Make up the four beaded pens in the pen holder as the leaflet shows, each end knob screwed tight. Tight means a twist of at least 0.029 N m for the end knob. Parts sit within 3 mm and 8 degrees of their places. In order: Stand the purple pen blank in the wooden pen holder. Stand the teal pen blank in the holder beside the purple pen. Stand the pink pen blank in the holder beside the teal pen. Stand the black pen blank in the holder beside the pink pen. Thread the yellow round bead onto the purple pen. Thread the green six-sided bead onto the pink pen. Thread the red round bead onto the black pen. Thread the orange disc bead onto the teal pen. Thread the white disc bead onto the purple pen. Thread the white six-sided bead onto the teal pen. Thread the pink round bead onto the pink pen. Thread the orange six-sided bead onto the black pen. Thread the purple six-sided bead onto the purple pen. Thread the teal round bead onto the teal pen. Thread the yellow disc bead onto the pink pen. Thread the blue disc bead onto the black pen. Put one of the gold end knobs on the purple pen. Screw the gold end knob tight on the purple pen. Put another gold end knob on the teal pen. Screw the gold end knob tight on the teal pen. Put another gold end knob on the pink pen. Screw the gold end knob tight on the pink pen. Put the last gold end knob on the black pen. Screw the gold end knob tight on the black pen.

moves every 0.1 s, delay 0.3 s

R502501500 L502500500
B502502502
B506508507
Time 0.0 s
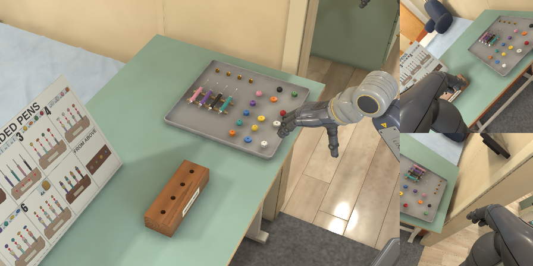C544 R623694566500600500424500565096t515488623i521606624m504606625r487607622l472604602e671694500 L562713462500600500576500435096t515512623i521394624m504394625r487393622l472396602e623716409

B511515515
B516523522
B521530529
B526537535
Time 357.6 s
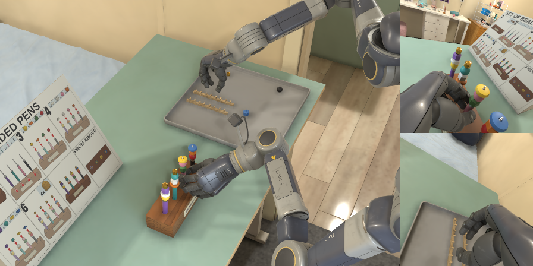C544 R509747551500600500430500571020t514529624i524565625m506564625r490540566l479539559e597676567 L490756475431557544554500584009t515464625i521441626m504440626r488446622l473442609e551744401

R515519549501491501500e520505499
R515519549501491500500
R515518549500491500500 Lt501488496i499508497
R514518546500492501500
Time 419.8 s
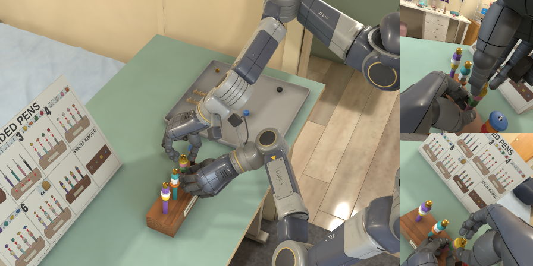C544 R489739475500600500401500515020t514529624i524563625m507565625r490541562l478540556e551670540 L490756475431557544554500584006t516463624i521443625m504442625r488447622l473446609e552744401

R502500501t500503500i500499500m500498500r500499502l501499502
Rt500505500i500496500m500495500
Rt500505500
R501501499501500500500t500505500i500496500m500495500
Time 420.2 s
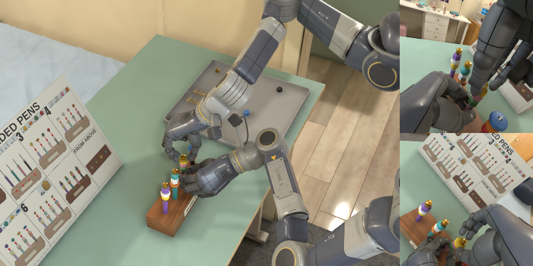C544 R489740475500600499401500515019t515530624i524563625m506564625r490541565l478540558e551670540 L490756475431557544554500584006t516463624i521443625m504442625r488447622l473446609e552744401

Rt500505500i500496500m500495500
Rt500505500i500496500m500495500
Rt500500499i500495500m501500500
Rt501506498i499499499m500498498 Lt501487496
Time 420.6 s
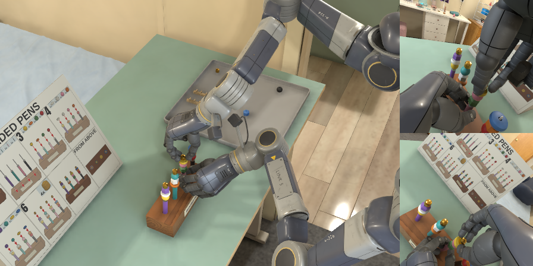C544 R489740475500600500401500515009t515535625i524559625m506558625r490540566l479539560e551670540 L490756475431557544554500584006t516463624i521442625m504442625r488447622l473446609e552744401

Rt501512496i499497498m500496497r500500498l500501498
Rt502513496r500500497l501500497
R501500499500501500500t501511497m500495498
R502500499500513500500i499496499r500500497l501501497e493496490
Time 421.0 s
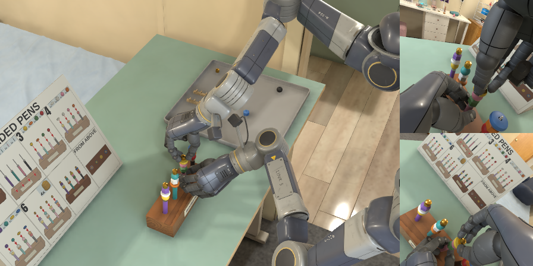C544 R489740476500600500401500515007t515535625i524557626m506557626r490540566l479539560e551670540 L490757475431557544554500584006t516463624i521442625m503442625r488447622l473446609e552744401

R501500499500528500500r500500497l501501497
R501501498500536500500t502512496i499495498m499493497e479500469 Lt501486495i500509497m501505498
R501501498500538500500t503513495i499494498r500500497l500500498 Lt501484494i500510496m501506498
R501500499500539500500t503514495m499492497l500500498
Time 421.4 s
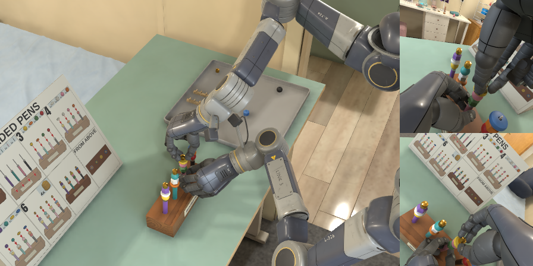C544 R489740476500600500403500523006t515537624i524558625m506557625r490540563l479539557e550669538 L490756475431557544554500584006t515463624i521442625m503442625r488447622l473446609e552744401

R502500499500539500500r500501497l500500498e483506466 Lt502489496i499509497m500506498
R501501499501539500500t504514495l500501498 Lm500507497
R501500499501537500500m500492496r500501498 Lt503489496
R501500499500525499500 Lt504486495i499511496m501508496
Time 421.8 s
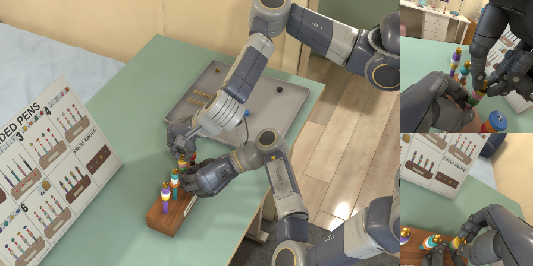C544 R489739475500600499429500570005t514537624i524557625m506557625r490540560l479540554e541671526 L490756475431557544554500584006t515462624i522442625m504441626r488447622l473446609e552744401

R501501500500510500500 Lt504484494i499512495m501509496
Rt507513496i498495498r500501499l500501499
R502500500
R501500499500499500500t506511496m500496498
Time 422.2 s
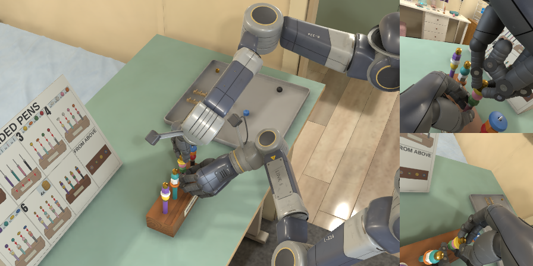C544 R489740475500600500473500596003t512538624i524557625m506555624r490541557l478541552e536675514 L489756475431557544554500584006t514462624i521442626m504440626r488447622l473446609e552744401

R500500499500482500500t502505498i500498499m500498499e505492512
R500500500500459500500t500499500i500499500m500504502r500499501l500499501
R501500501500447500500t500497501i500501500m500505502e519485541
R502500501500445500500t500497500i500502500m500506501
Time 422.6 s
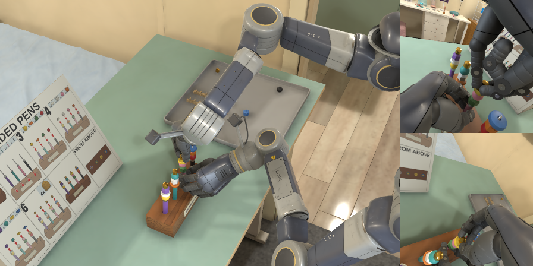C544 R489740475500600500469500595001t512539623i524558625m506552623r490542556l478542551e536675514 L489756475431557544554500584006t514462624i521442625m504440626r488447622l473446609e552744401

R502500500499445500500t500496500i500504500m500506501e529493547
R502501499499446500500t501495500i500504500m500507501r500500502l500500502 Lt503485495i499510496m500507497
R501500500500462501500t502495500r500501504l500499503 Lt503488496i499509497m500506497
Rt502497500i500502500m500504500r500500505e510499512 Lt503489497i499508497
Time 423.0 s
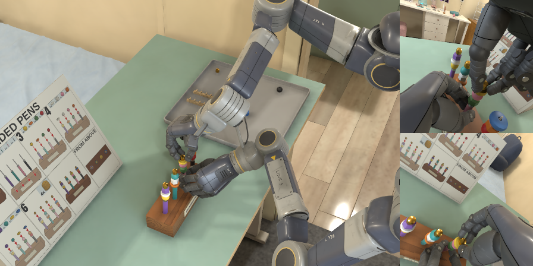C544 R489740475500600500412500547009t512535624i524559625m506557624r490541557l478541552e543670529 L490757475431557544554500584006t515462624i521443625m504441626r488447622l473446609e552744401

R501500498499497500500l501498504 Li500508497
Rt501500500
Rr500500502l501499503
Rr500500502
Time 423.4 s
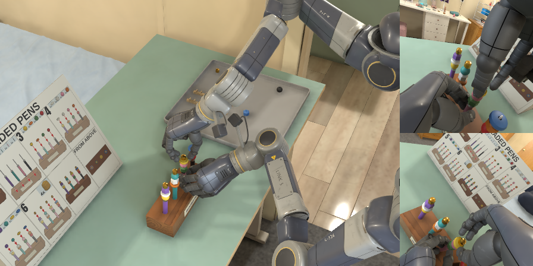C544 R489739476500600500400500505018t514530624i524563625m506563625r490541562l478540555e552670542 L490756475431557544554500584006t515463624i520442625m504441626r488447622l473446609e552744401

Rr500500502l500500502 Lt502487495
Rt500502500i499498500m501499500r500500502
Rt500504500i499496500m501496500
Ri500496500
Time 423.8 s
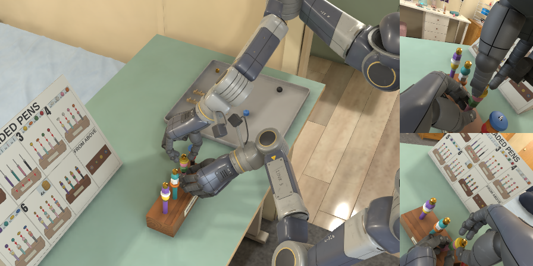C544 R489739475500600500400500504019t515530624i524563625m506564625r490540564l479538558e553670542 L490756475431557544554500584006t516464625i521443625m504442625r488447622l473446609e552744401

R502500500t500504500i500496500m500496500
Rt500504500i500496500m500496500
Ri500496500m500496500
Rt500499500i500495500m500501500
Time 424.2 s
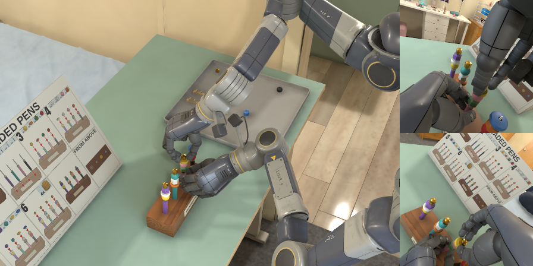C544 R489739475500600500400500504012t515533624i524560625m507560625r490540566l478538559e553670542 L490757475431557544554500584006t516464624i521443625m504442625r488447622l473446609e552744401

R501501499i500495500 Lt501487496m500504499
Rt500502500i500499500m499499500
Rt501508498i499499499m499496499r500500499l501501500
R501501499501501500500t501510498r500500497l501501498
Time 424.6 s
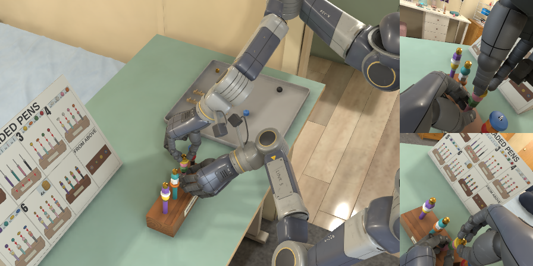C544 R489739475500600500400500505008t515534625i524556626m507559625r490540566l478538559e553670542 L490757475431557544554500584006t516464624i521443625m504442625r488447622l473446609e552744401

R501501499501514500500i499498499
R501500499500531500500t501509497i499496498m500495498r500500497l501500497e482498477
R501500498500540500500t501509497i499495498m500494498r500500497
R501501498501541500500t501511496m500493497l500500498e477502465
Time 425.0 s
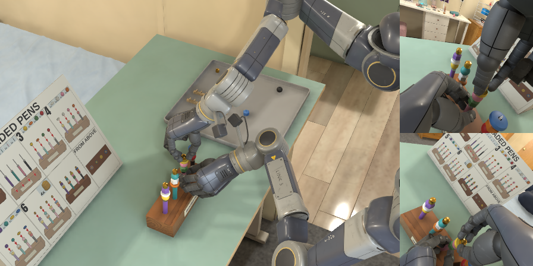C544 R489739476500600500400500508007t515535624i523556625m506559625r490541564l479539558e553670542 L490757475431557544554500584006t515464624i521443625m504442626r488447622l473446609e552744401

R501501499500542500500t502512496m500492497r500500497l500500498
R501500499500542500500t504514495i499496498m499491496l500500498e481505463 Lt504486495m500506497
R501500499501542500500m500494498r500500497l500501498 Lt503487496
R502501499501540499500i499495499l500501498e487507467
